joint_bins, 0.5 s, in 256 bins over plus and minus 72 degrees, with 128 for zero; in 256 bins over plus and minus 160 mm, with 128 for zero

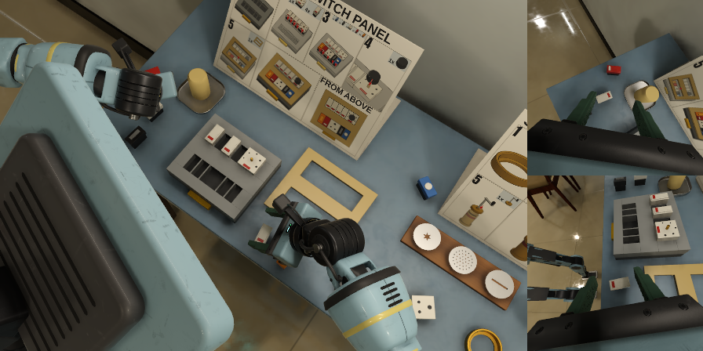R joints 95 50 -81 111 -77 57 -47, 441 -103 94, -10 65 -76, 99 14 0, 65. L joints 112 41 -90 111 -124 104 116, 540 254 152, 36 40 -84, 75 -66 1, 65. Torso joints 406. Base. Camera 247 -248 1082, 27 20 -94, 58 -82 -1

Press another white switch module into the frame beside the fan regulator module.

129 128 128 128 128 128 128 150 137 122 110 114 142 127 161 150 126 128 128 128
